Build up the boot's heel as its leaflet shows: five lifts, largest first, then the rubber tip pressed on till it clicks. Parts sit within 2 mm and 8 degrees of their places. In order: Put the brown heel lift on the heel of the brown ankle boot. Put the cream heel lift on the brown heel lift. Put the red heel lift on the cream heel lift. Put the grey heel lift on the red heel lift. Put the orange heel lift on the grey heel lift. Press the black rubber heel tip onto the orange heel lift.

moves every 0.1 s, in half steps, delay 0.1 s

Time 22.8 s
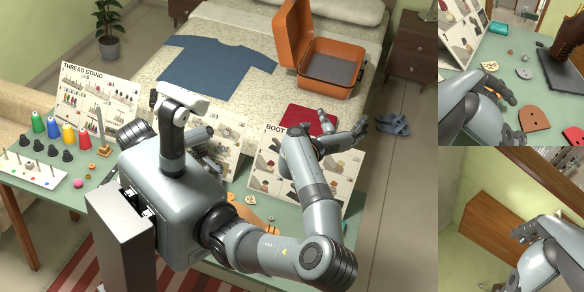C544 R599699492526495597597503474096t517487622i529606623m506607625r482607621e562689368 L515865569483567428401488512025t517482623i526425625m506456575r487460567e459791544

hold
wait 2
L501504502
hold
hold
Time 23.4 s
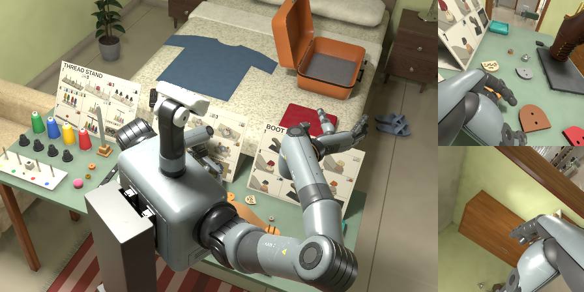C544 R599699492526495597597503474096t517487622i529606623m506607625r482607621e562689368 L515865569483567428401487512025t517483623i526425625m506456575r487460567e459791544

hold
L503506486
L505510468
L508516451499500498500
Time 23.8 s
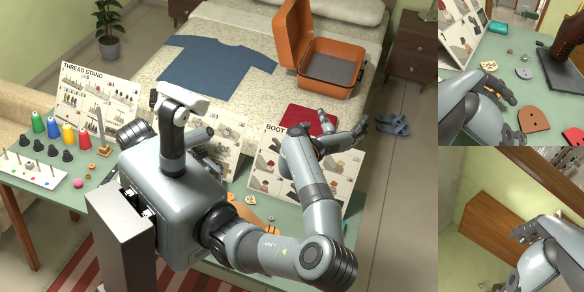C544 R599699492526495597597503474096t517487622i529606623m506607625r482607621e562689368 L516865567483567428401487512025t517483623i526425625m506456575r487460567e458791543

L511520447
L508526458
L505528475
L502520489
